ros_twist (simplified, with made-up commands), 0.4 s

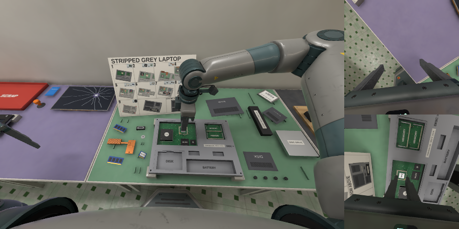R 445 -40 85, -2 2 -100, -100 1 2, 27. L 253 551 125, 0 0 -100, 87 -50 0, 128. Base. Camera 129 4 558, 62 2 -78, 3 -100 0

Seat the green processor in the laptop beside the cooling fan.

right_twist: {linear: {x: 0.000, y: -0.003, z: -0.059}, angular: {x: -0.05, y: -0.05, z: 0.01}}
right_gripper: {position: 0.002}
left_twist: {linear: {x: 0.000, y: 0.000, z: 0.000}, angular: {x: 0.00, y: 0.00, z: 0.00}}
left_gripper: {position: 0.128}
cmd_vel: {linear: {x: 0.000, y: 0.000}, angular: {z: 0.000}}
